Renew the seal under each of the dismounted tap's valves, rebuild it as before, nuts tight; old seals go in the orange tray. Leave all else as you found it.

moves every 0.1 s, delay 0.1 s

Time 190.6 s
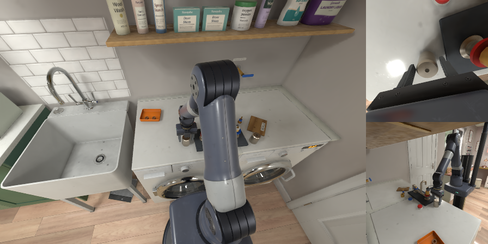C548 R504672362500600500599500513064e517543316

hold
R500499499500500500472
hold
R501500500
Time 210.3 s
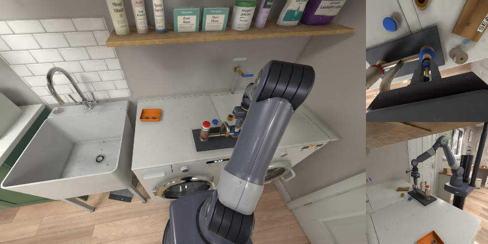C548 R580651374500600500599500513018e553542311

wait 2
R500500499
R500502499
R500504499
R500505500
R500505500
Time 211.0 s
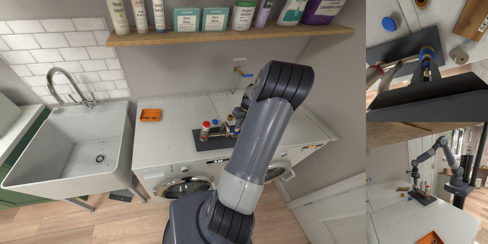C548 R581652374500600500599500513018e553542312

R500504499
R500504499
R500505499
R500506500
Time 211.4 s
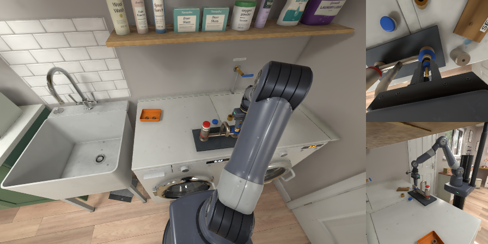C548 R581654374500600500599500513018e554543313

R500508500
R500510500
R500512500
R500500501
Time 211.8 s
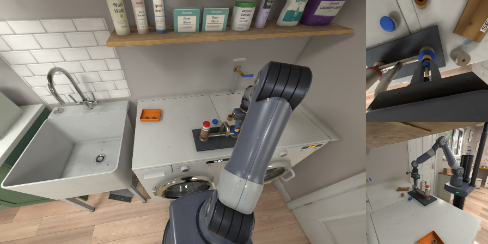C548 R581654374500600500599500513018e554543314

R500500500
hold
hold
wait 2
R500500499500500500511
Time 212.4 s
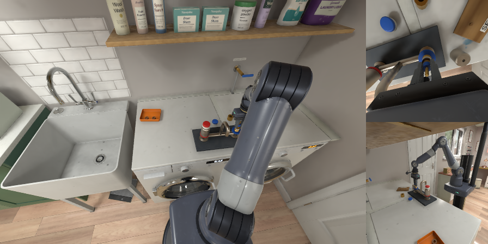C548 R581654374500600500599500513018e554543313

hold
hold
hold
hold
R500492499
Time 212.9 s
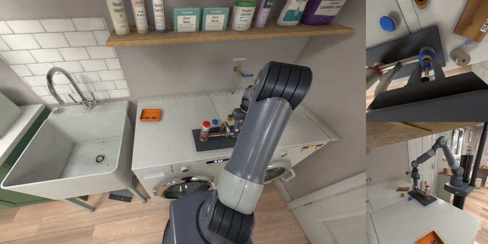C548 R581654374500600500599500513029e554543313

R500481499
R500471500
R500466502
R500474509
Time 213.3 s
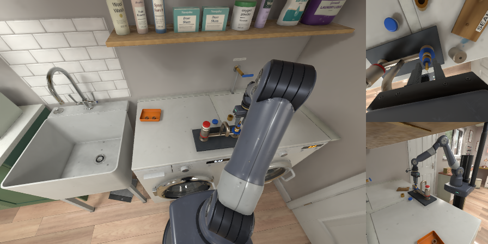C548 R581647374500600500599500513029e552540310

R501492518500500500525
R502510528
R503522536
R503529540
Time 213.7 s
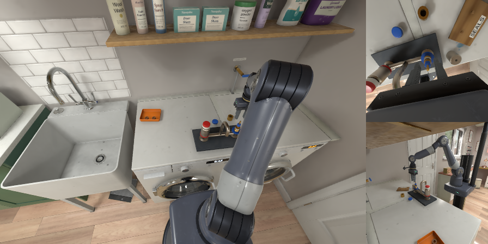C548 R581642382500600500599500513040e553543313

R503533539
R502535537
R503537537
R503533533
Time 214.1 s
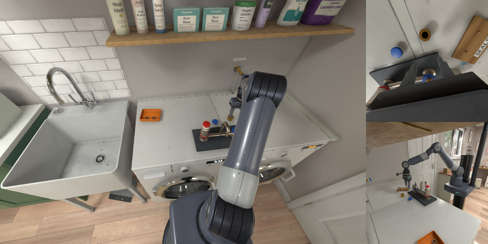C548 R582656399500600499599500513054e556558329

R502527528
R501519519
R501511510
R500504504
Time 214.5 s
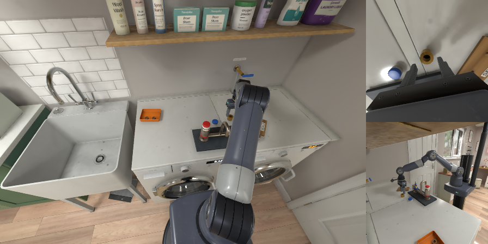C548 R583669411500600499599500513054e558574338

hold
hold
hold
hold
R500508499
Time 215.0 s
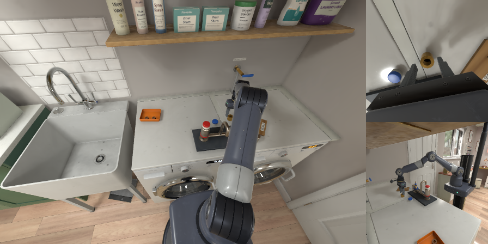C548 R583670412500600500599500513054e558576339

R500517499
R500517499
R500512499
R500506499
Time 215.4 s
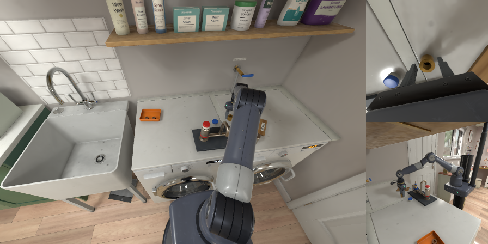C548 R583676412500600500599500513054e558579340

hold
hold
R500499499500500500472
hold
hold
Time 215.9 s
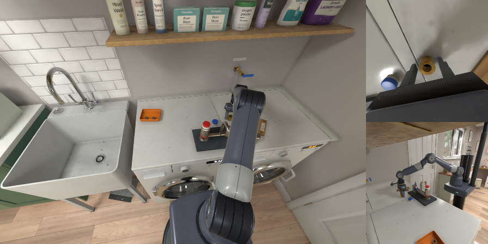C548 R583677412500600500599500513054e559580341

hold
hold
hold
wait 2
R500487498501498500500
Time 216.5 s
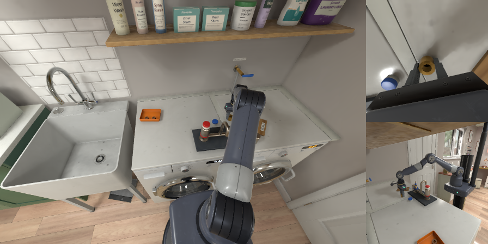C548 R583677412500600500599500513037e559580341

R500475496501494500500
R500465490500480500500
R499464484499466500500
R498463479500457500500
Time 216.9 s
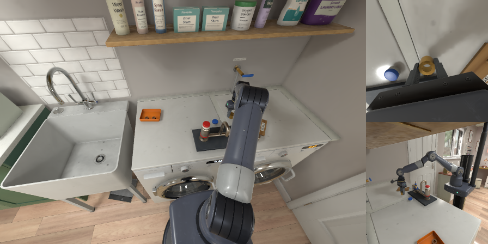C548 R583669410500600500596500527037e558573338

R498467477500454500500
R498469477500453500500
R498471476500452500500
R498472474500451500500
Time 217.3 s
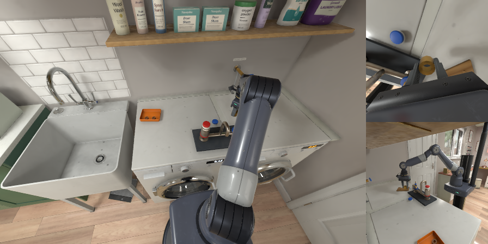C548 R583654402500600500559500581037e556559329

R498474473500452500500
R498476472499452500500
R498479470499452499500
R497481468500451500500
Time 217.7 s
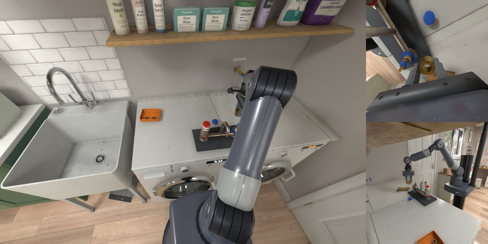C548 R582643390500600500490500600037e554548319

R497484468500453500500
R498491471500460500500
R499498477500469500500
R499503486500482500500
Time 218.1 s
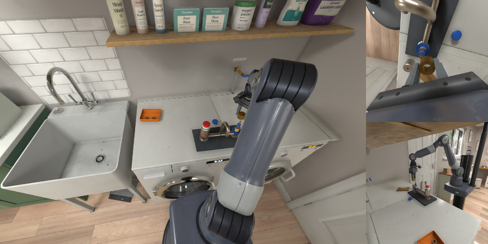C548 R581637377500600500430500571037e551539308

R500504495500493500500
R500503499499498500500
hold
hold
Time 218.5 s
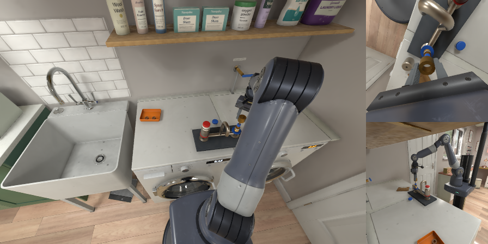C548 R581639374500600500419500558037e551538306

hold
hold
R500507499
R499516499
R500520499
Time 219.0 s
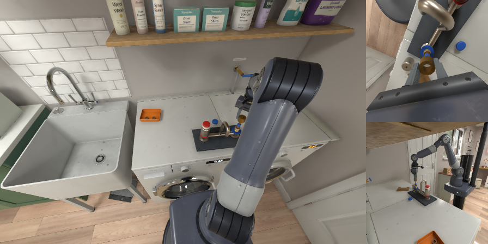C548 R581640374500600500419500558037e551538307

R500520499501500500500
R500521499
R500519500
R500514500
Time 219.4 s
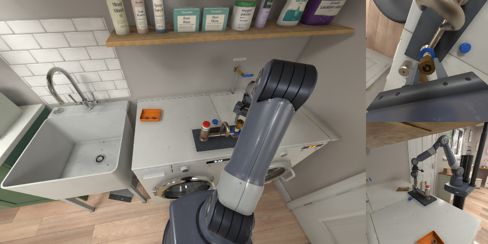C548 R580649374500600500419500558037e553541310

R500507499
R500502499
R500500499
hold
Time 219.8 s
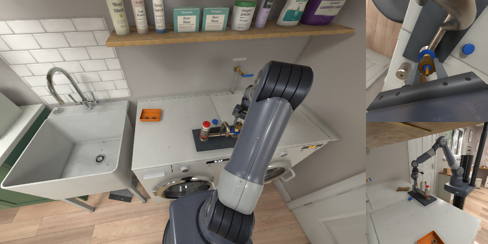C548 R581653374500600500419500558037e554542312

hold
R500506499
R500512499
R500511500
R500506500
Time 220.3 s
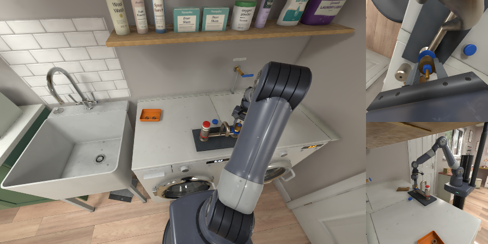C548 R581656374500600500419500558037e554544314

hold
hold
R500500499500523500500
R500499499500547500500
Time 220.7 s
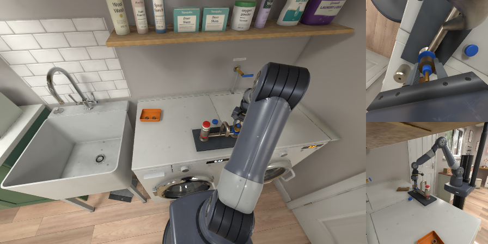C548 R581658374500600500419500558037e554544314

R500499499500555500500
R500499499500555500500
R500499499500555500500
R500499499500555500500
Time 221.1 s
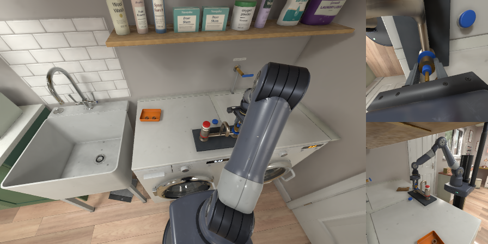C548 R581658374500600500481500598037e554544314

R500499499500557500500
R500499499500556500500
R500499499500556500500
R500499499500555500500
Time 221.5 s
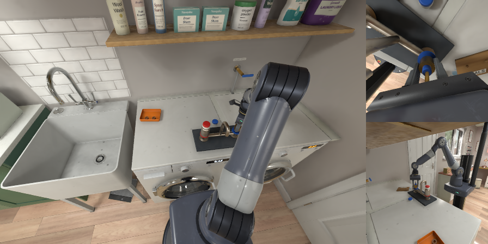C548 R580658374500600500560500580037e554544314

R500499499500556500500
R500499499500555500500
R500499499500556500500
R500499499500556500500
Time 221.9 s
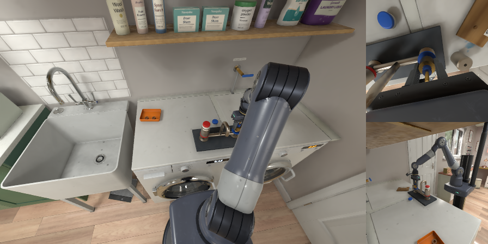C548 R580658374500600500600500509037e554544314

R500499499500555500500
R500499499500555500500
R500499499500556500500
R500499499500556500500
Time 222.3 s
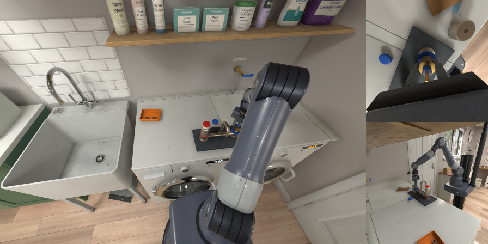C548 R581658374500600500574500432037e554544314

R500499499500556500500
R500499499500556500500
R500499499500556500500
R500499499500556500500
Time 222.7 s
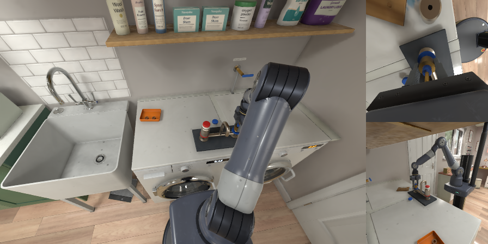C548 R581658374500600500499500400037e555544314

R500499499500555500500
R500499499500556500500
R500499499500556500500
R500499499500556500500
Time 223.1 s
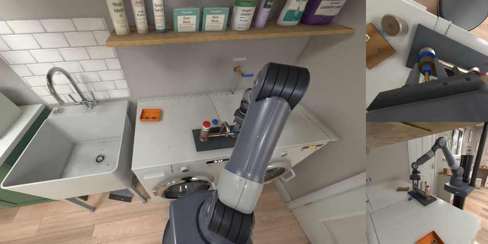C548 R581658374500600500425500434037e555544314

R500499499500556500500
R500499499500552500500
R500499499500533500500
hold
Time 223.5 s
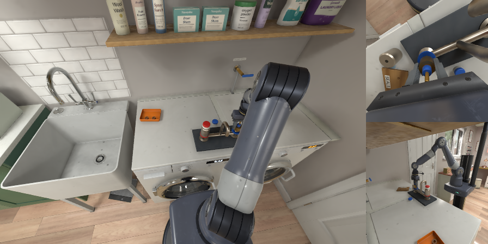C548 R581658374500600500400500510037e555544314

R500499499500502500500
hold
hold
R500499499500500500513
hold
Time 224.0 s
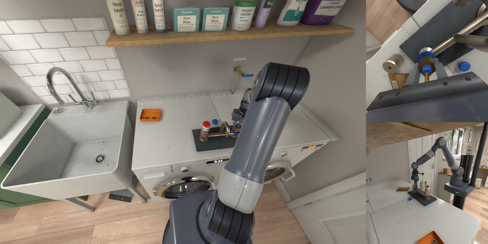C548 R581658374500600500402500520037e555544314

hold
hold
R500500499500496500500
R500500499500476500500
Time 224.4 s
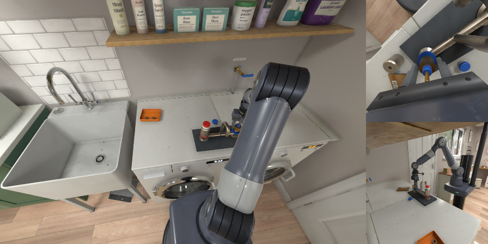C548 R581658374500600500402500520050e554544314

R500500499500455500500
R500499500500445500500
R500499500500443500500
R500500499500443500500
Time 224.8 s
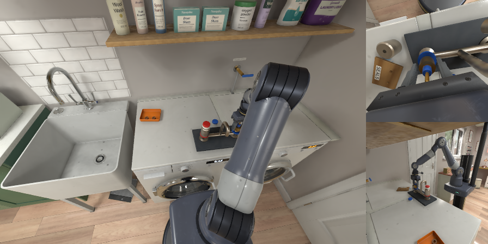C548 R581658374500600500406500465050e555544314

R499500499500443500500
R500499499500444500500
R500499499500443500500
R500499499500443500500
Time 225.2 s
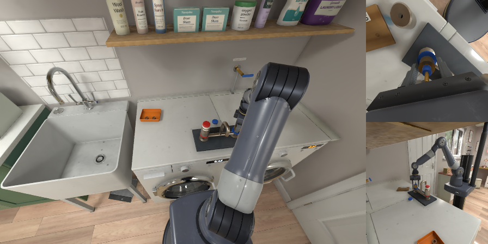C548 R581658374500600500465500406050e554544314

R500499500500443500500
R500500500500443500500
R500500499500443500500
R500499499500444500500
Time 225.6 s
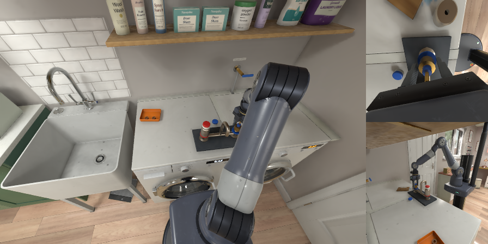C548 R581658374500600500549500413050e554544314

R500499499500444500500
R500500499500443500500
R500500499500443500500
R500499500500443500500
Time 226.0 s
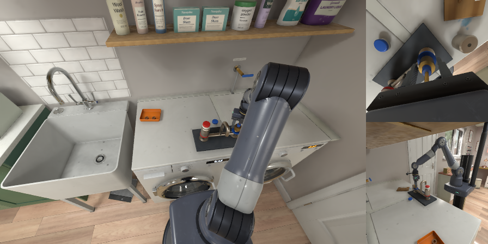C548 R581658374500600500598500479050e555544314

R500499500500443500500
R500500499500443500500
R500500499500444500500
R499499499500443500500
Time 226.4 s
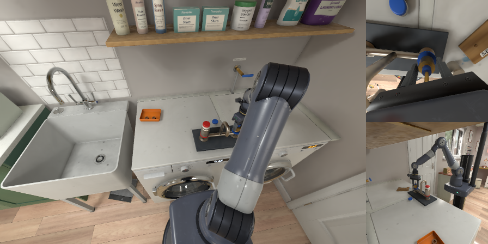C548 R581658374500600500580500560050e555544314

R499499499500447500477
R500499499500467500500
hold
R500500499500498500500
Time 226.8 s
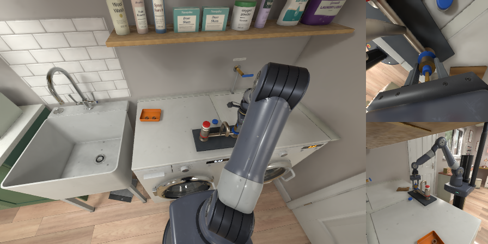C548 R580658374500600500521500598037e555544314

R500500499500504500500
R500500499500524500500
R500500499500545500500
R500500499500555500500
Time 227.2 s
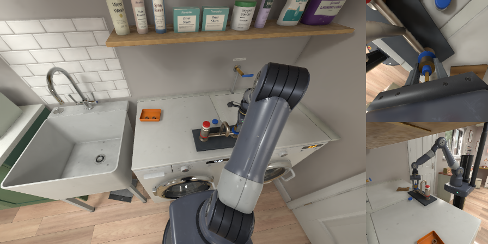C548 R581658374500600500534500594037e555544314

R500500499500557500500
R500500499500557499500
R500500499500556500500
R500500499500557500500
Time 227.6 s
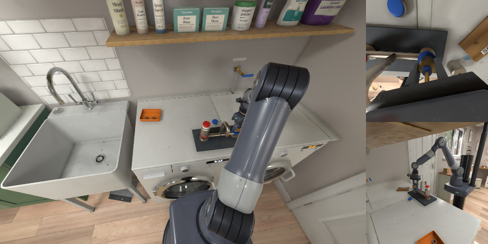C548 R580658374500600500593500538037e555544314

R500500499500557500500
R500500499500557500500
R500500499500558500500
R500500499500557500500
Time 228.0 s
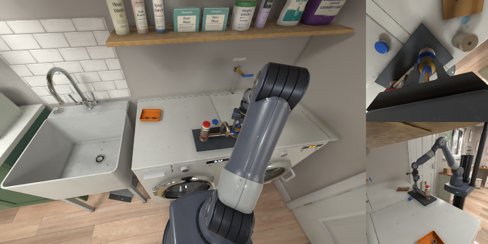C548 R581658374500600500589500455037e555544314

R500500499500556500500
R500500499500557500500
R500500499500557500500
R500500499500557500500
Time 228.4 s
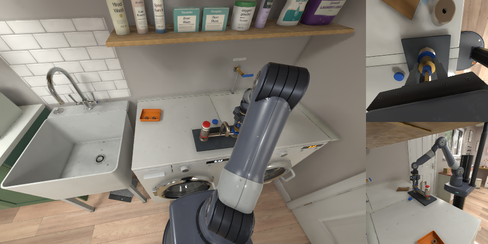C548 R581658374500600500524500403037e554544314

R500500499500557500500
R500500499500557500500
R500500499500557500500
R500500499500557500500
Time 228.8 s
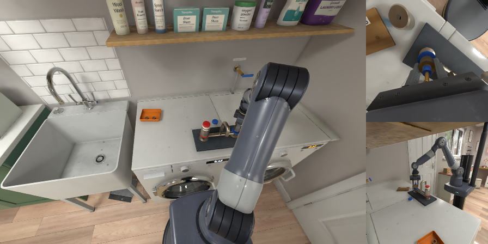C548 R581658374500600500442500418037e554544314

R500500499500557500500
R500500499500557500500
R500500499500553500500
R500500499500533500500
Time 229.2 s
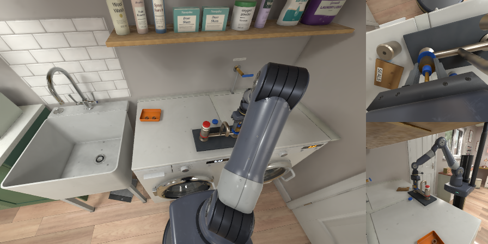C548 R581658374500600500400500490037e555544315

R500500499500512500500
hold
hold
R500500499500500500513
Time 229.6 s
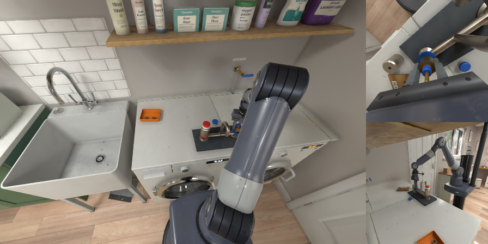C548 R581658374500600500402500520037e555545315

hold
hold
hold
R500499500500496500500
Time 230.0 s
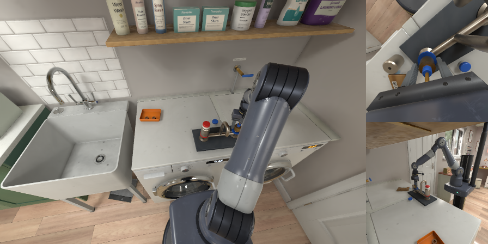C548 R581658374500600500402500520050e555545315

R500499500500476500500
R500499499500454500500
R500499499500445500500
R500499499500444500500
